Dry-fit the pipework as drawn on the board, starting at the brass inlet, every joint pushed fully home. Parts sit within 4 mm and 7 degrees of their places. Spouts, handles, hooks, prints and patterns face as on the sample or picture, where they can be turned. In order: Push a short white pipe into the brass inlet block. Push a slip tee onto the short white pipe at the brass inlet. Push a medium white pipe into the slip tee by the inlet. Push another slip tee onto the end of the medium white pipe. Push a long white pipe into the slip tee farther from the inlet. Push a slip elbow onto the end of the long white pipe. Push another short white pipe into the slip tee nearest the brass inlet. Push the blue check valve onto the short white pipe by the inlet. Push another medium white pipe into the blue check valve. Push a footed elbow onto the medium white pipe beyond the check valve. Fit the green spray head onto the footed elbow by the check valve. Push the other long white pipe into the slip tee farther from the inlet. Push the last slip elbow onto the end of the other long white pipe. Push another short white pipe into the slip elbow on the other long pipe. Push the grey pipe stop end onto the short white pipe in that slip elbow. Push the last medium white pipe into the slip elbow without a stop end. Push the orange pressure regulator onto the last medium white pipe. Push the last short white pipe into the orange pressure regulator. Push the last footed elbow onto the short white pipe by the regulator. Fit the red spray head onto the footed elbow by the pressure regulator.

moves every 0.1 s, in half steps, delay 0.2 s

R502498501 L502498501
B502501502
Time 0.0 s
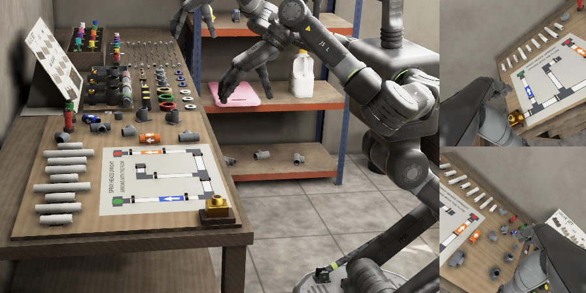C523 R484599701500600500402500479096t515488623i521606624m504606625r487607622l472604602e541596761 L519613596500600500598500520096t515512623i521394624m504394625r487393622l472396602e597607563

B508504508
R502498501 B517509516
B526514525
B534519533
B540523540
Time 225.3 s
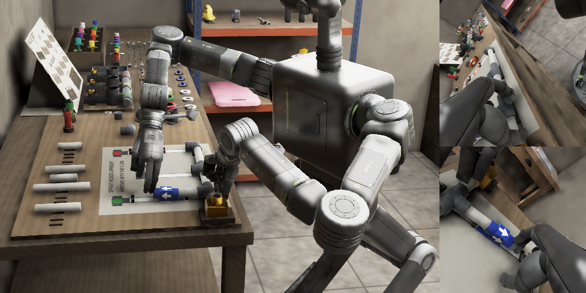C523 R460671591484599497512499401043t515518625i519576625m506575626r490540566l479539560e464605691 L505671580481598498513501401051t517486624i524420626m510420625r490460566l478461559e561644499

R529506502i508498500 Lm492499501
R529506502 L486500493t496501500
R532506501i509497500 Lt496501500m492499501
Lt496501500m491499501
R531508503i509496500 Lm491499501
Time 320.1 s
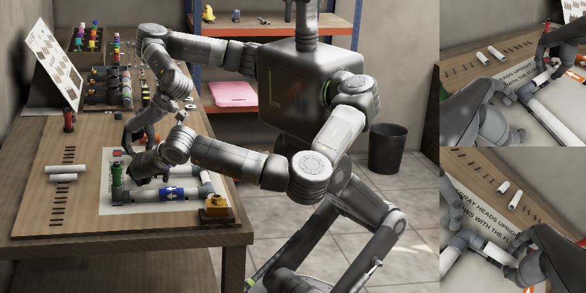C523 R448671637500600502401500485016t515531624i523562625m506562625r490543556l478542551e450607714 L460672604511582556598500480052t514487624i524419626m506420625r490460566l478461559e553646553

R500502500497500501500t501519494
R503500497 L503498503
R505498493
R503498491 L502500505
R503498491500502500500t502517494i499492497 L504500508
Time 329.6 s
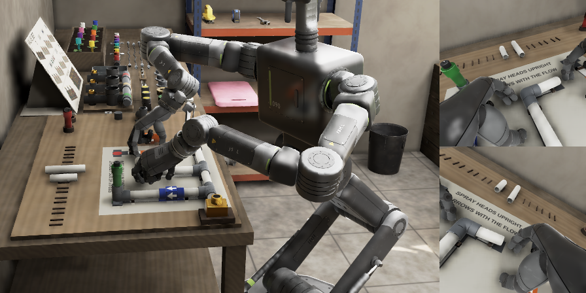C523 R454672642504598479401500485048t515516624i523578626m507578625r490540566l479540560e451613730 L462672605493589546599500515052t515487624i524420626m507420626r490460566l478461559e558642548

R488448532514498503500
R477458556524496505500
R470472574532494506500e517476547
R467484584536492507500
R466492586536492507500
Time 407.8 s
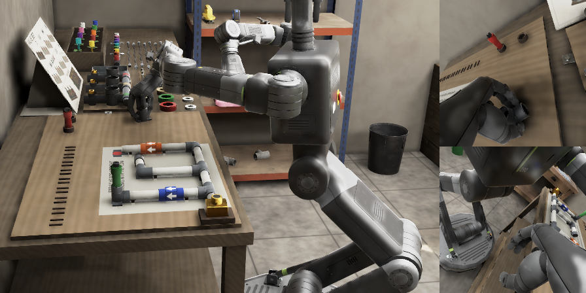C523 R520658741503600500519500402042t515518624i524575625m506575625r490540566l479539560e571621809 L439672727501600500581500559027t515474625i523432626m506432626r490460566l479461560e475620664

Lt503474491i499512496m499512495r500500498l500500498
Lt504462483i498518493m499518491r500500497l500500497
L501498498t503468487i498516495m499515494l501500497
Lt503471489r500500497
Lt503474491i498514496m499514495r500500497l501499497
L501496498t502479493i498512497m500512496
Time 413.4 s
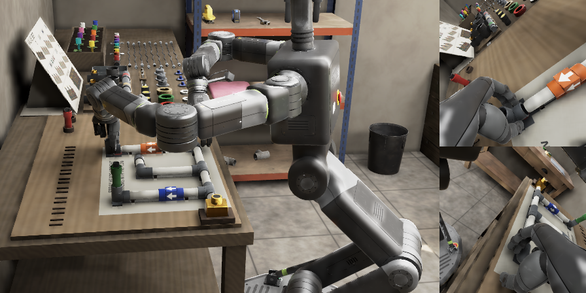C523 R493671670500600500515500401042t515518624i524575625m506575625r490540566l479539560e506622768 L427673653501600499514499401023t515473624i523435625m506435625r490457556l478458551e479625571

R496498500 L512498502t502479494
R494498500 L513498505500498500500t502480494i499510497
R494498500 L513498505t503482495i499509498
L513498505t504485496i499508498m500508497
R499498502 L509498503t504487496i499506498m500507497
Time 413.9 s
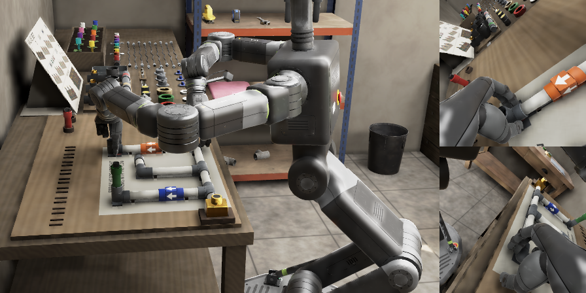C523 R492671669501600500515500401042t515518624i524575625m507575625r490540566l479539560e506623768 L429673653500600499516499401022t513472624i523435625m506435625r490457556l478458551e480625570

R506498502m498501501 L504498501t505489497
R507498503 L501498503t505490498i500505499m500505498
R506498502 Lt504487497i500506499m499506498
Lt504480495i499509498m499509497l501500501
Lt504479494i499509497
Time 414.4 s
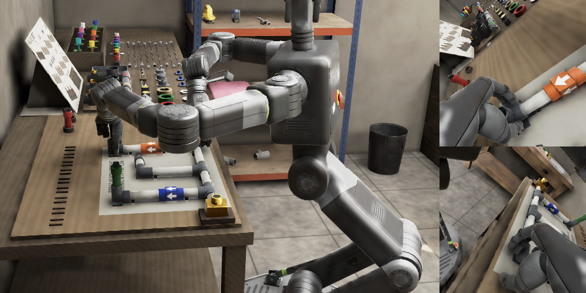C523 R493671670500600500515500401042t515518624i524575625m506575625r490540566l479539560e506623768 L429673653501600499516499401023t514473624i523435625m507435625r490457556l478458551e480625570

R502498501 Lt503482495
Lt502491498i500504499m500504499
Lt500501500i500500501m500500499l500500499
Lt500501500i500499500m500499500
Lt500501500i500498500m500498500
Lt500502500i500498500m500498500
Lt500502500i500497500m500497500
Lt501508500i500491500m500492500r500502503l501502502
Lt501506500r500503504l501502505
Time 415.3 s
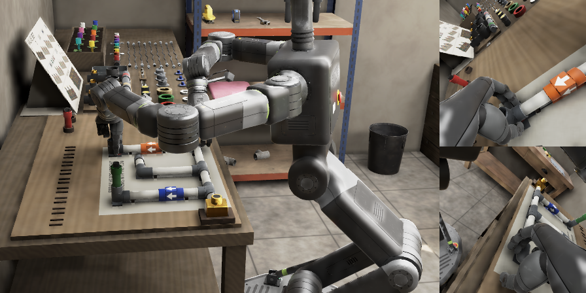C523 R493671670500600500515500401042t515518624i524575625m506575626r490540566l479539560e506622768 L429673653501600499516499401028t514476624i524433626m506433625r490457556l478458550e479625570

Rm500500499 Li500495500r500502507l500501504
Lm500497500l500501506
Lm500498500r500500504
Lm500499500l501501504
Lr500500502
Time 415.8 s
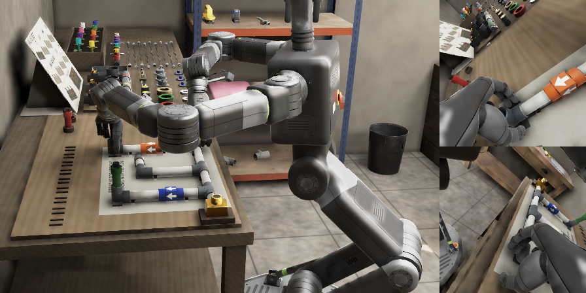C523 R493671670500600500515500401042t515518624i524575625m506575625r490540566l479539560e506622768 L429673653501600499516499401042t515482624i524425626m506425625r490460563l478461557e479625570

Lm500501500
Rm501500501 L502494501
L502486501
L502470501
L500450500
Rm499500500 L489440489500500494500
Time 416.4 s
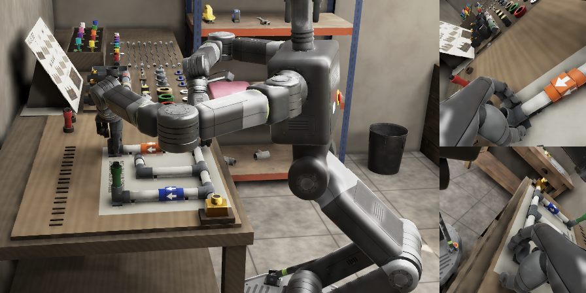C523 R493671670500600500515500401042t515518624i524575625m507575626r490540566l479539560e506622768 L429671653501600499516499401042t515482624i524425626m506425625r490460566l479461559e479625570

L470440476502502484500
L456464464505502476500
L451506458506500472500
L462542464504500478500e481514529
L481558482502500488500
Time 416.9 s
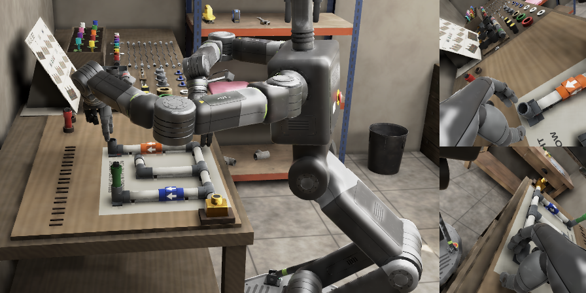C523 R493671670500600500515500401042t515518624i524575625m506575626r490540566l479539560e506622768 L422660648513599501515499401042t515482624i524425626m506425625r490460566l479461559e477622574

L495550496
L502532501
L502514501
hold
hold
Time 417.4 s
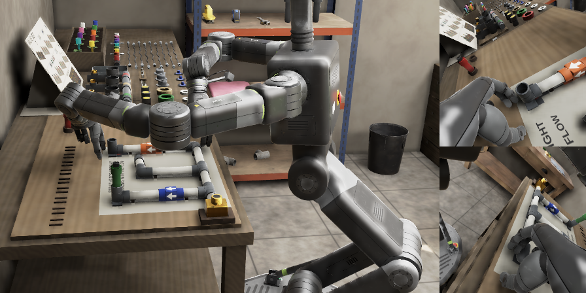C523 R493671670500600500515500401042t515518624i524575625m506575626r490540566l479539560e506622768 L418672644521598503515500401042t515482624i524425626m506425625r490460566l479461559e474626578

Rm501500499
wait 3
Rm499500501 L503498503
hold
L505496504
L503496503
hold
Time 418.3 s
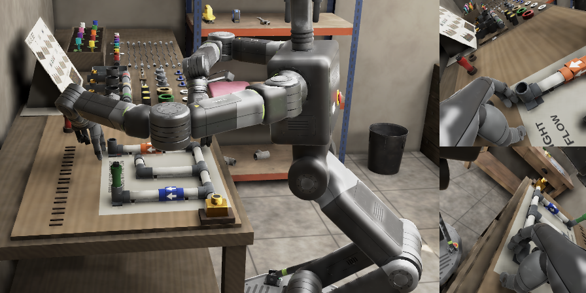C523 R493671670500600500515500401042t515518624i524575625m506575625r490540566l479539560e506622768 L418672644521598503515500401042t515482624i524425626m506425625r490460566l479461559e474626578

L502498501
L506498500
R497498501 L511500500
R487498500 L519500501
R479498499 L527500502
R481498499m500500499 L526500503
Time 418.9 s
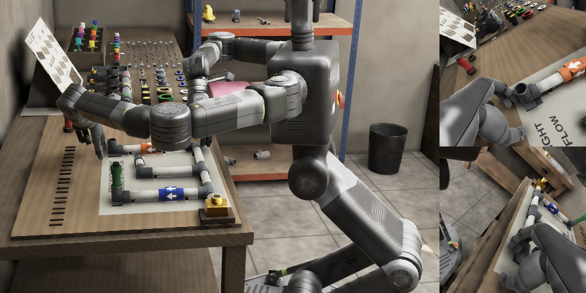C523 R493671670500600500515500401042t515518624i524575625m506575626r490540566l479539560e506623768 L419672644521598503515500401042t515482624i524425626m506425625r490460566l479461559e475626577

R485498501 L524500505i502499500
R487498500m498501500 L521500508i504499500
R487498500 L521500508i505499500
R487498500m496501501 L523500507i506499500
R485498499 L525500507i507499500
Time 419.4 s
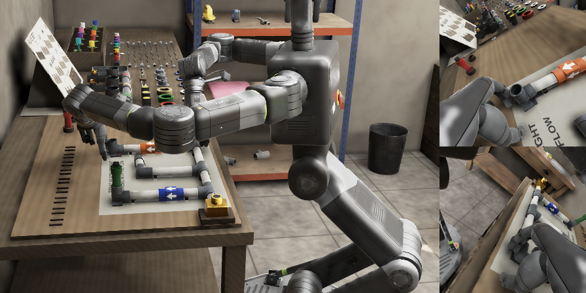C523 R491671669502600500517500401042t515518624i524575625m510575624r490540566l479539560e505623767 L422672644519598504517500402042t515482624i519425625m506425625r490460566l479461559e477627574

Rm495501501 L527500508
Rm494501501 L526502510i508499500
L526502510
Rm493502501 L526502510i509500500
L526502510
